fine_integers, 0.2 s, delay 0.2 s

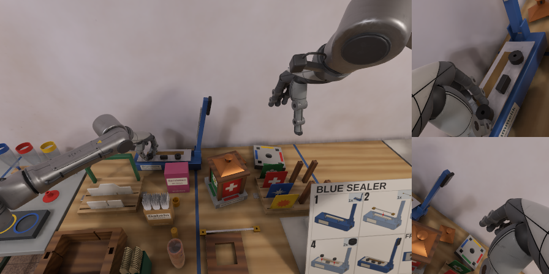R 509 -237 410, 0 0 -100, 100 0 0, 104, tips 9 -10 133, 25 112 135, 7 113 135, -11 113 131. L 728 179 84, -2 1 -100, -79 62 2, 18, tips 16 -35 134, 26 -71 135, 6 -67 135, -11 -43 68. Base. Head -6 40. Camera 141 -8 669, 76 -8 -65, -10 -100 0
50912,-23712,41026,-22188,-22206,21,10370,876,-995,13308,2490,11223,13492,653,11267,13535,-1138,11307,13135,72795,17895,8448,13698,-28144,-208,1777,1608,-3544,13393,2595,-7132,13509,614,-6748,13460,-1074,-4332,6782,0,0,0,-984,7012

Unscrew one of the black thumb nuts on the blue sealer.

50869,-23730,41030,-22193,-22209,24,10370,876,-994,13308,2491,11222,13493,654,11266,13535,-1140,11305,13136,72872,17607,8578,24323,-19923,-68,264,1702,-5508,12696,2454,-6192,13247,581,-5745,13005,-1073,-4436,6269,0,3,-4,-984,7012
